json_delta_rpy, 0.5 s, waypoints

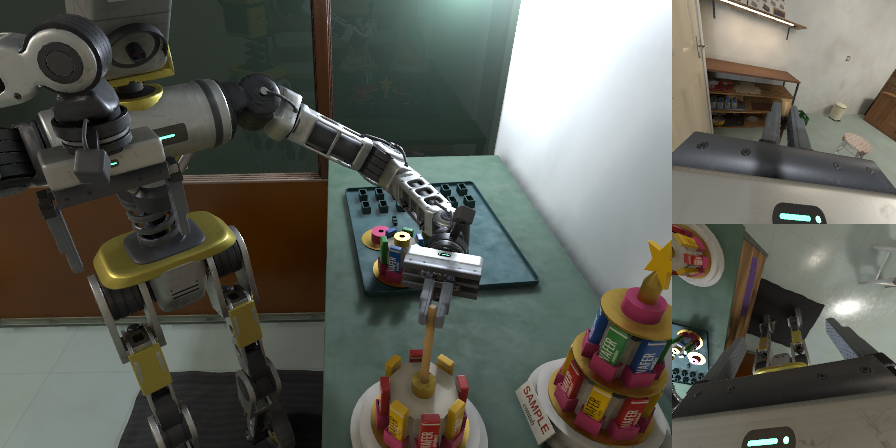R 388 -108 1220, 0 0 -100, 0 -100 0, 110. L 586 196 1080, 60 -80 0, -80 -60 0, 11. Base. Camera 887 -159 1525, -69 47 -55, 57 82 -2

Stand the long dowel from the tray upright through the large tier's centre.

{"right": {"position": {"x": 0.2, "y": 0.3, "z": 0.1}}, "left": {"position": {"x": -0.2, "y": 0.0, "z": 0.0}, "rotation": {"roll": 0.3, "pitch": 0.3, "yaw": 0.0}, "grip": 0.31}}
